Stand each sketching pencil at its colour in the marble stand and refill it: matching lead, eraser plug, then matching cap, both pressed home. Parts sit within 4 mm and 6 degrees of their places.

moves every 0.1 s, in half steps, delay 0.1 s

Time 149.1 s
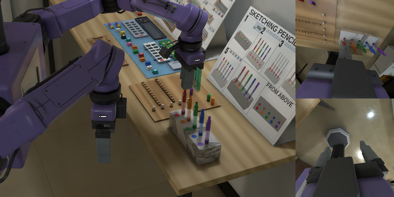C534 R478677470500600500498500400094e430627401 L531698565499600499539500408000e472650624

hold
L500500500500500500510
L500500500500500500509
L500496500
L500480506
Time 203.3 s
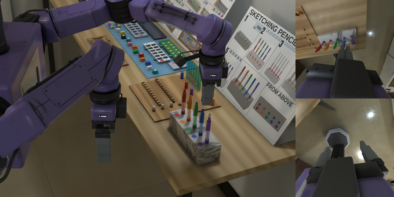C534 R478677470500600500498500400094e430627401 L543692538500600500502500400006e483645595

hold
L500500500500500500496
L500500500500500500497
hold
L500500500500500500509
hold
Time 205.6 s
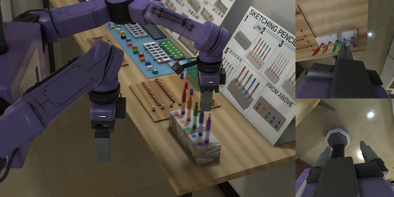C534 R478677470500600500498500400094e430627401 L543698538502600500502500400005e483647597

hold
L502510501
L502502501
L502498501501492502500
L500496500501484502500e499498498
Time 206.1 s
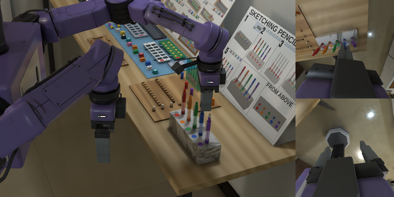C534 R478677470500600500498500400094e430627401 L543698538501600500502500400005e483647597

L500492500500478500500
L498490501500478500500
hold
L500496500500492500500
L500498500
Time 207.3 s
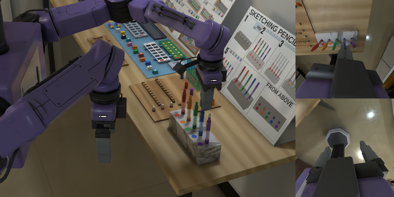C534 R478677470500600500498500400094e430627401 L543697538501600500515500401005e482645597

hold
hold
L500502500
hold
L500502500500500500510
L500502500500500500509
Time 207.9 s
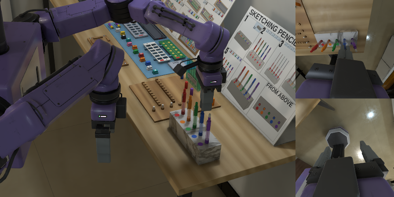C534 R478677470500600500498500400094e430627401 L543698538501600500515500401005e483646597

hold
hold
L500496500
L499480502
L499466511502502499500
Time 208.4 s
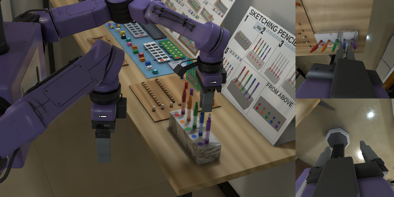C534 R478677470500600500498500400094e430627401 L543698538501600500515500401014e483646597

L497472542502504499500e491492529
L493494579504506501500e485504560
L490516608504506501500e481514582
L487528620505508503500e474516588
L481538619505508503500e469520589
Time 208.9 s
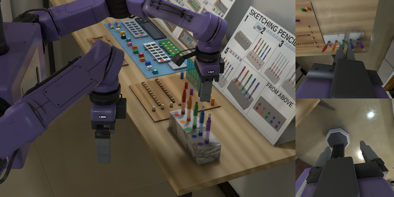C534 R478677470500600500498500400094e430627401 L542695549501600502513502401014e480645605

L471542616505510503500e464524589
L462548610507508502500e456526589
L454552606507508502500e451530586
L444558600507508502500
L441562595505508503500
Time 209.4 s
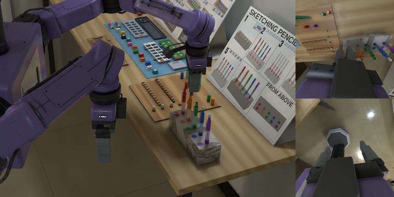C534 R478677470500600500498500400094e430627401 L536704573500600506506505400014e472650625

L446572581504508501500
L455578564504506501500
L471576539
L485564521
L495540505e497520505
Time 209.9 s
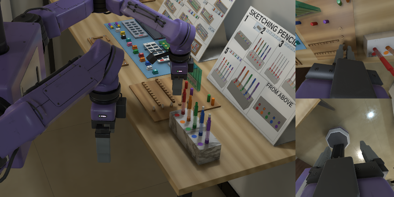C534 R478677470500600500498500400094e430627401 L526719590500600509501509400014e461657638

hold
hold
hold
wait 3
L498508501
L496518501
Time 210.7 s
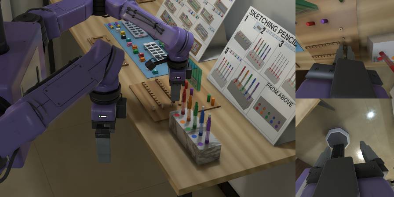C534 R478677470500600500498500400094e430627401 L525724590500600509501509400014e461659639

L496532501
L498540501
L500532500
hold
hold
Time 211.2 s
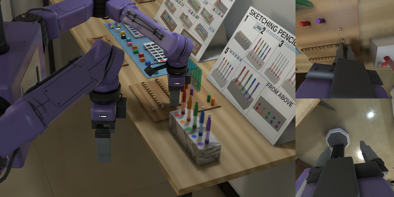C534 R478677470500600500498500400094e430627401 L525730591500600509501509400014e461661638

hold
hold
L500500500500500500497
hold
L500500500500500500497
hold
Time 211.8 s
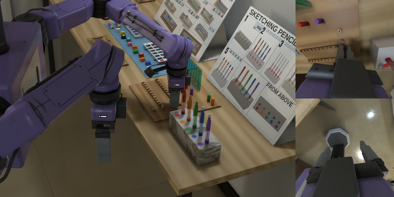C534 R478677470500600500498500400094e430627401 L525731590500600509501509400011e461661638

L499500498500500500497
hold
hold
L500498500500500500503
hold
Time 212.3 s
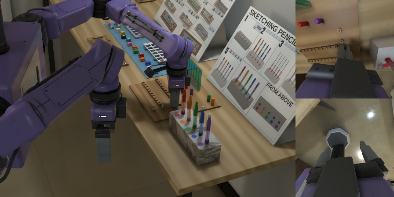C534 R478677470500600500498500400094e430627401 L525731590500600509501509400005e461661638

hold
L498500501500500500497
hold
hold
L500500500
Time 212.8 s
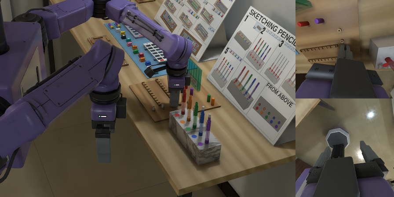C534 R478677470500600500498500400094e430627401 L525731590500600509501509400005e461661638

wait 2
L500480500500500500509
L503456497
L512424484498500501500e506476492
L525406468e521472478
L538402448496500501500
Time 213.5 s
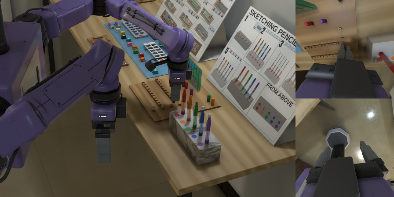C534 R478677470500600500498500400094e430627401 L526723589500600508501508400006e461659638

L548404433496500501500
L553412419496500499500
L550418410494500500500
L541428400e547466421
L530438390494500500500e544470418
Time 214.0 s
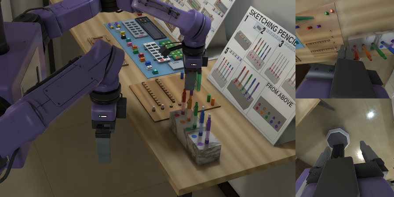C534 R478677470500600500498500400094e430627401 L536703574499600505501505400006e471650626

L522448384493500498500e540480419
L514458386493500498500
L509470402494502500500
L504480424496500499500
L502488456
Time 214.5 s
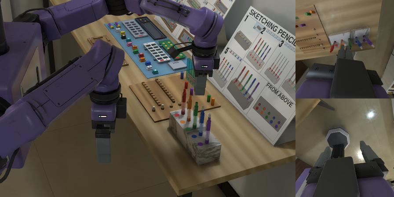C534 R478677470500600500498500400094e430627401 L540693551499600501501501400006e479645609

L501494481498500499500
hold
hold
hold
hold
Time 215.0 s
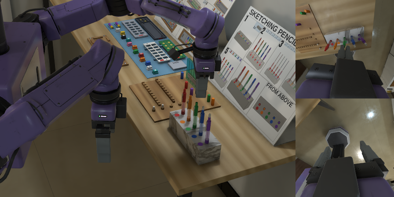C534 R478677470500600500498500400094e430627401 L540692547500600500501500400006e480644605

hold
hold
L500500500
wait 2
L498512501500500500490
L498524501
L498530501499500498500
L501526502e502516508
L498516501e504514505
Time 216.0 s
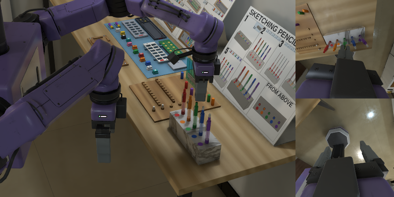C534 R478677470500600500498500400094e430627401 L540696547500600500501500400005e480645606

hold
hold
L500502500
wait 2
L500504500
L500508500
L500512500
L501514502
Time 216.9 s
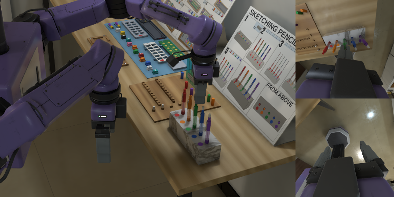C534 R478677470500600500498500400094e430627401 L539698547501600500501500400005e480647607

L501516502
L500516500
L500518500
L502516499
L502510499
L502502499
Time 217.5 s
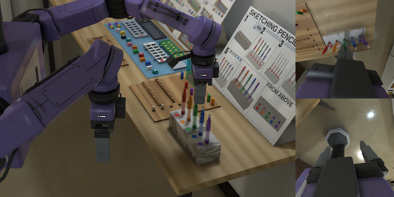C534 R478677470500600500498500400094e430627401 L539698547501600500501500400005e480647607

L500494500
L500490500
L500488500
hold
hold
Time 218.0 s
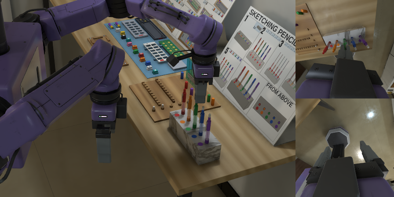C534 R478677470500600500498500400094e430627401 L540697547501600500501500400005e480646606

L500500500
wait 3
L500506500
L500512500
hold
L498506501502500499500
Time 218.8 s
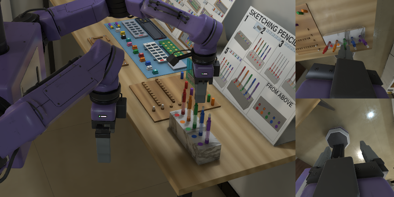C534 R478677470500600500498500400094e430627401 L540697547501600500501500400005e480646606

hold
hold
hold
L501502502501500502510
L501502502501500502509
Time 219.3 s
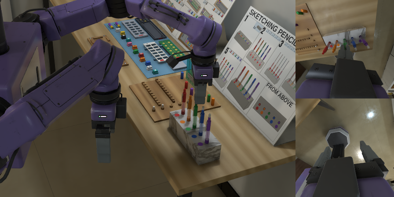C534 R478677470500600500498500400094e430627401 L539698547501600500501500400005e480646606

hold
hold
L500496500
L499478502e497496503
L497460513e494488508
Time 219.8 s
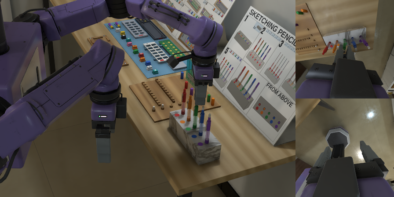C534 R478677470500600500498500400094e430627401 L540698547500600501501501400014e480646606

L492458548502500499500e482486534
L484472587504500501500e469488562
L473498615506500500500e459500586
L463522622506500500500e455512593
L454548612507500502500e451524592
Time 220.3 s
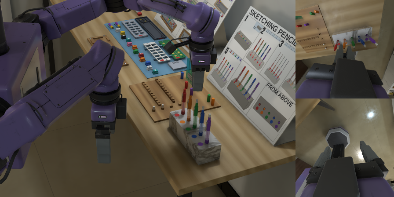C534 R478677470500600500498500400094e430627401 L537692558501600502501502400014e476644615

L446570598507500502500e449534587
L441588580507500502500e449540578
L438598571e451546569
L438600562504500501500e450544561
L441598558504500501500e452542552
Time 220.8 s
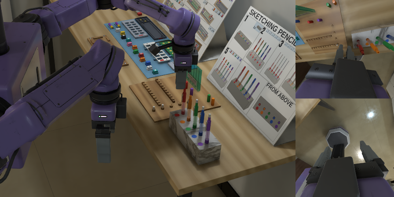C534 R478677470500600500498500400094e430627401 L526706579500600507501507400014e465651633

L456586543e464538537
L472566526
L487542512
hold
hold
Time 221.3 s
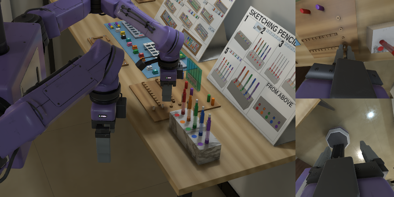C534 R478677470500600500498500400094e430627401 L518723587500600509501509400014e458658641

hold
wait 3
L499508498
L497520497
L497534497
L498540499
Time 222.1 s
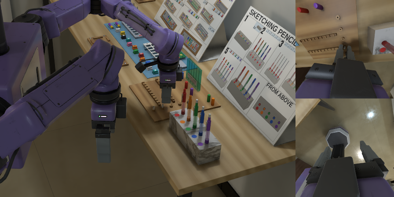C534 R478677470500600500498500400094e430627401 L518725587500600509501509400014e458659641

L498530501
hold
L500504500
hold
hold
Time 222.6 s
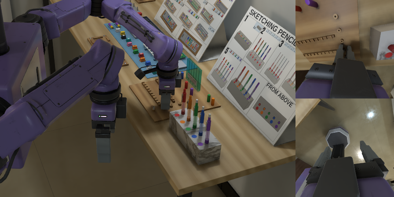C534 R478677470500600500498500400094e430627401 L517731587500600509501509400014e459660640

L500500500500500500497
L500500500500500500496
hold
L500500500500500500497
hold
hold
